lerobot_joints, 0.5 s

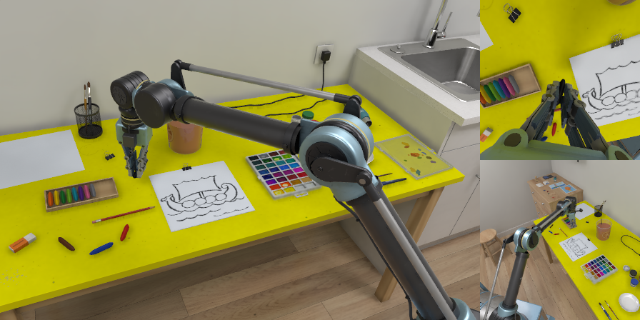R joints -78 47 98 -1 88 65, 448 887 93, 1 3 -100, 23 -97 -2, 11. Camera -344 322 861, 76 25 -61, 36 -93 8
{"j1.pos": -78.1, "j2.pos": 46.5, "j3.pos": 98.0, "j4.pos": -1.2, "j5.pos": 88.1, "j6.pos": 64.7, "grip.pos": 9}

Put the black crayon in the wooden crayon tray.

{"j1.pos": -80.6, "j2.pos": 56.1, "j3.pos": 89.0, "j4.pos": -0.8, "j5.pos": 87.5, "j6.pos": 45.7, "grip.pos": 7}
